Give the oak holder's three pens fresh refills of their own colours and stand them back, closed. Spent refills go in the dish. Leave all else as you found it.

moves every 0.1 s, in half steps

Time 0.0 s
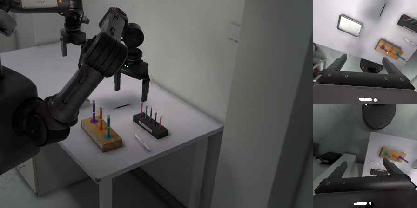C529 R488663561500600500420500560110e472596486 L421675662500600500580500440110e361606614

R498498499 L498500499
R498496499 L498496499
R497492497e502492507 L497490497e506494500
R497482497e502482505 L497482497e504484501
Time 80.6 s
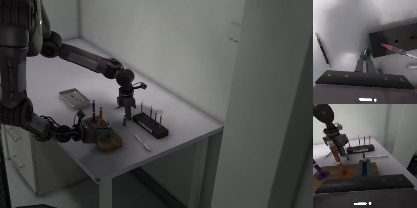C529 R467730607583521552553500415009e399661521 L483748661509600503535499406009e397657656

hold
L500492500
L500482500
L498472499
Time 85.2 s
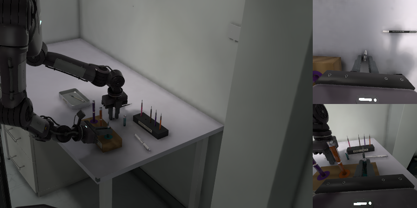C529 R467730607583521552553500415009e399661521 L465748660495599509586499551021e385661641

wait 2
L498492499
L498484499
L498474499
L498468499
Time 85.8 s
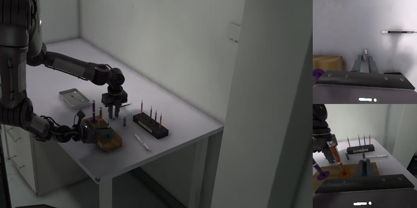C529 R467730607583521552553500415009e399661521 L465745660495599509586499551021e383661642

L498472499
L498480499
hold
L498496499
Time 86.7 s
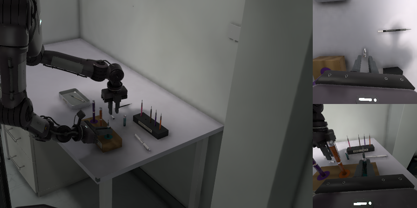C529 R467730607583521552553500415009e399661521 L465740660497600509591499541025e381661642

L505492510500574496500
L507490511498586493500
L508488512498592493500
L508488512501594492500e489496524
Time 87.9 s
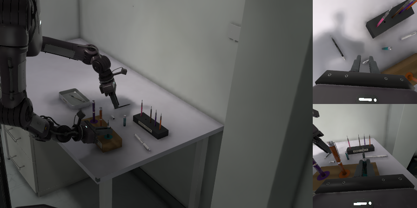C529 R467730607583521552553500415009e399661521 L469735666535593489494490401025e368654667

L488500498507588471500
L483504494500584472500
L481502493493578474500
L482504491485568477500
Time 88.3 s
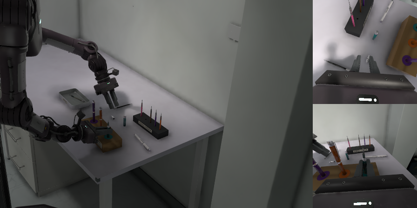C529 R467730607583521552553500415009e399661521 L466735665540585465435499424025e370648679

L485506490479558481500
L488504491482542485500
L492502493489526489500
L494500493493512495500
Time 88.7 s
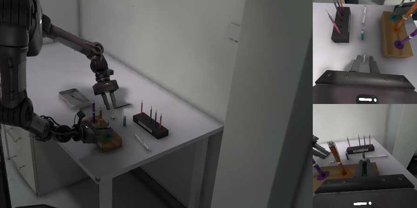C529 R467730608583521552553500415009e399661521 L463737664534575442414500450025e380646683

hold
hold
hold
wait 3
L501498498
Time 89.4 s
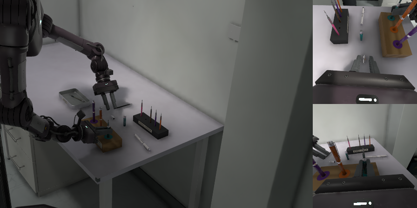C529 R467730607583521552553500415009e399661521 L463737664533573441413500451025e381646683

hold
L499498497
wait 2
L499502497
L500508496
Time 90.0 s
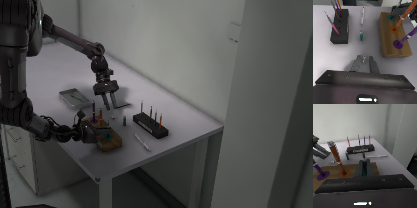C529 R467730607583521552553500415009e399661521 L463737663533574441413500451025e382646683

L501516492
L504522491
L504524489
L502524488
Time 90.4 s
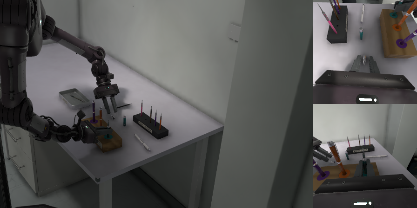C529 R467730607583521552553500415009e399661521 L464742662533573441413500451025e385647681

L501518492502498501500
L500510494
hold
L499500497
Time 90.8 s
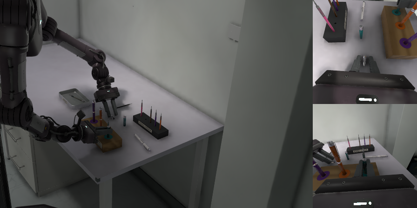C529 R467730607583521552553500415009e399661521 L465745661533574442413500450025e387648680

hold
hold
hold
L498500499
L498502499
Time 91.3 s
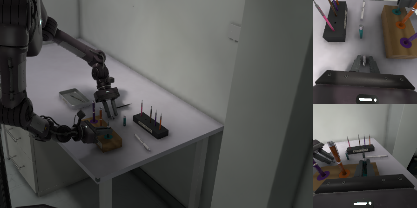C529 R467730607583521552553500415009e399661521 L465745661533574442413500450025e387648680

L499504497
L499504497
L499504497
L499504497
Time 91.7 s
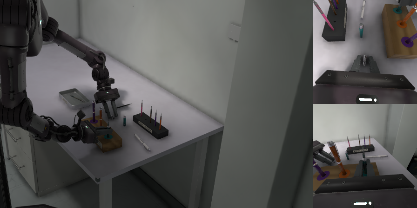C529 R467730607583521552553500415009e399661521 L465747661533574442413500450025e388648680

L498504499
R499498497500500500500 L499498497
hold
hold
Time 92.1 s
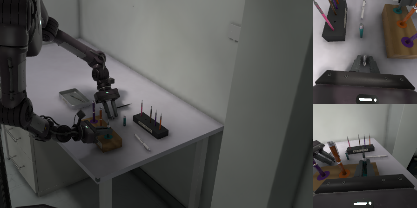C529 R467730607583521552553500415009e399661521 L465747661533574442413500450024e389648680

hold
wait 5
L498498499501500498475
hold
L498498499500500500500
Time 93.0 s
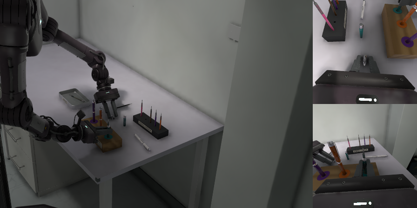C529 R467730607583521552553500415009e399661521 L465747661534574442413501450021e388648680

hold
L499498497
hold
L499496497
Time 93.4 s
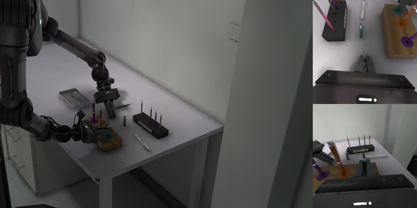C529 R467730607583521552553500415009e399661521 L465747661534574442413500450008e388648680

L499490497
R498500499 L499484497
L498472499
L498462499
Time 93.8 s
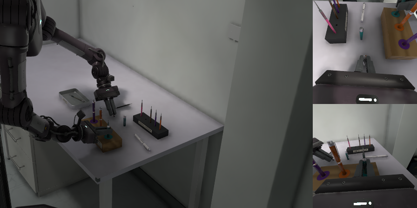C529 R467730607583521552553500415009e399661521 L465742661534574442413500450008e385648681

L497454497
L499452497
L498454499
L499458497
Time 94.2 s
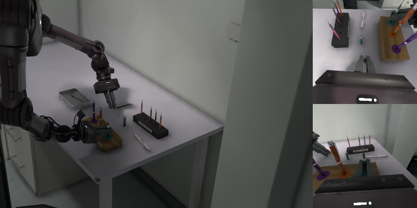C529 R467730607583521551553500415009e399661521 L465732661534574442413500450008e379646684

L499470497
L501480498
L499488497
hold
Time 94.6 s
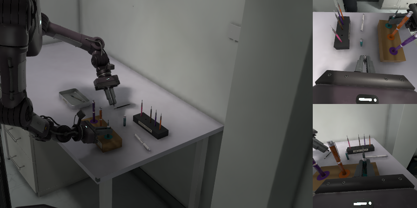C529 R467730608583521551553500415009e399661521 L465729661534574442413500450008e377645685

hold
hold
L499496497494490500500
L501494496487478501500
L503486493476462502500
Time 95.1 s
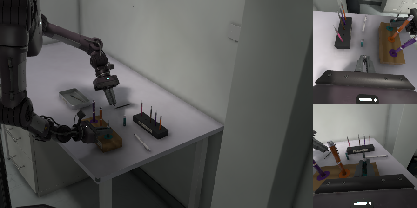C529 R467730608583521551553500415009e399661521 L465728661538571441417497444008e375645684

L504478489464448504500
L502472490456442509500
L504468491449442517500
L502470490443446532500
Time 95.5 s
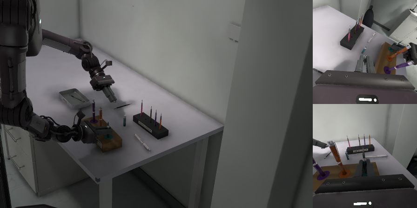C529 R467730607583521551553500415009e399661521 L466723659558556441448469420008e365650675

L499476491440452546500
L497484490442460557500
L495492490446464565500
L493498489450468571500e532494523
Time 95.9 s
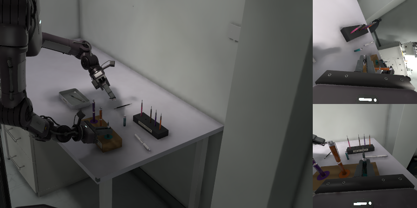C529 R467730607583521551553500415009e399661521 L466719657556553436497425434008e367652671

L492504486451470573500e535478549
L491510490454468577500e540474553
L489516489458466578500e547474545
L490524488462464578500e551478534
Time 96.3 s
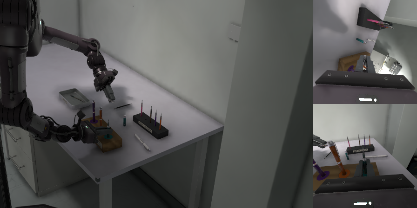C529 R467730608583521551553500415009e399661521 L464722655540557428555422469008e375647681

L491532490467460577500e552486520
L493542491472456575500e544498502
L493550491478452571500e538510484
L493554489484450566500
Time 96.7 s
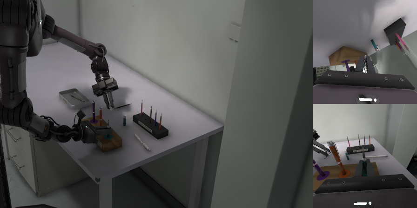C529 R467730608583521551553500415009e399661521 L463731653531561427592463508008e385647682

L495550492488454560500
L496538494494464545500
L497524497497476531500
L498510499501488515500
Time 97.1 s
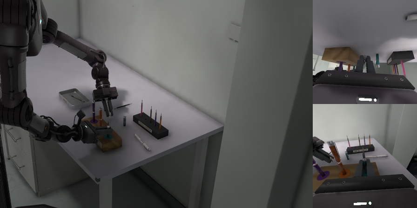C529 R467730607583521552553500415009e399661522 L462740652528567431593498536008e389649677

hold
hold
L499498497
hold
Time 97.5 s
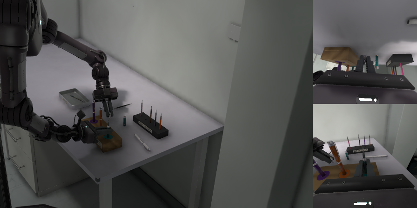C529 R467730607583521551553500415009e399661522 L462741652528568432593499537008e388649677

L499502497
L499506497
L499510497
L499512497500502500500
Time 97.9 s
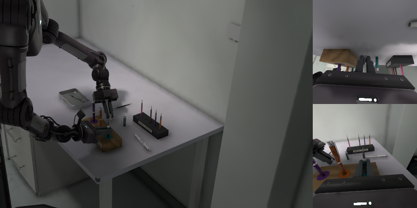C529 R467730607583521551553500415009e399661522 L462743652528567431593499537008e390649677

L496512499
L499508497
L497504497
hold
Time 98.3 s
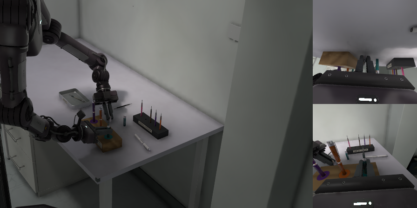C529 R467730608583521552553500415009e399661522 L462744652527567431593500536008e393649676

hold
hold
L499500497
L501502498499500502500
L501502498
